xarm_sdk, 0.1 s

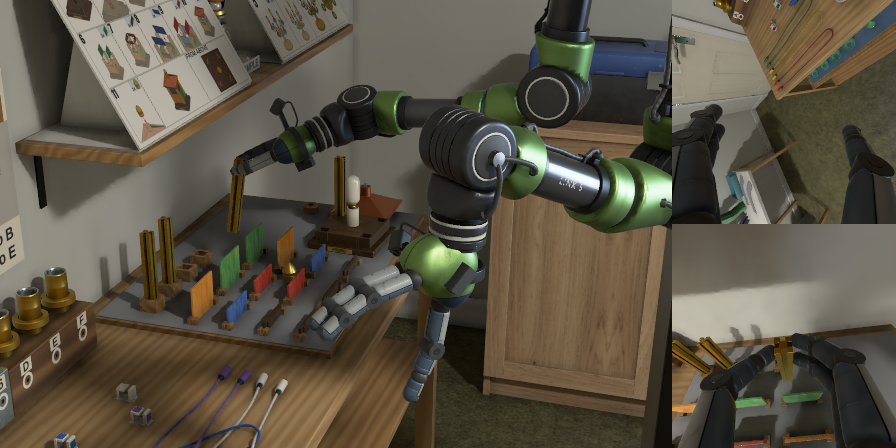R 608 -411 203, 82 -36 -45, -40 -92 0, 13, tips 0 -15 145, 12 15 146, -12 15 146. L 460 419 272, 65 29 -71, -65 -29 -71, 126, tips 0 75 145, 12 -74 147, -12 -74 147. Base. Camera 558 1346 790, -6 -93 -37, -100 7 0
right.set_servo_cartesian([607.8, -411.4, 203.0, -179.7, -63.5, -24.0])
right.set_gripper_position(90)
right.move_thumb(0.0, -15.5, 144.7)
right.move_index(11.5, 15.1, 146.4)
right.move_middle(-11.5, 15.0, 146.3)
left.set_servo_cartesian([460.3, 418.7, 272.3, -135.1, -0.1, -66.0])
left.set_gripper_position(850)
left.move_thumb(0.0, 75.2, 145.4)
left.move_index(11.5, -74.1, 146.5)
left.move_middle(-11.5, -74.1, 146.5)
base.move(0.0, 0.0, 0.0)

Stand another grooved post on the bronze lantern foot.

right.set_servo_cartesian([545.6, -443.2, 212.1, -181.7, -61.8, -23.7])
right.set_gripper_position(1)
right.move_thumb(0.0, -7.7, 141.9)
right.move_index(11.5, 9.1, 144.3)
right.move_middle(-11.5, 9.1, 144.2)
left.set_servo_cartesian([460.7, 418.9, 272.2, -135.1, -0.1, -66.0])
base.move(0.1, 0.1, 0.0)
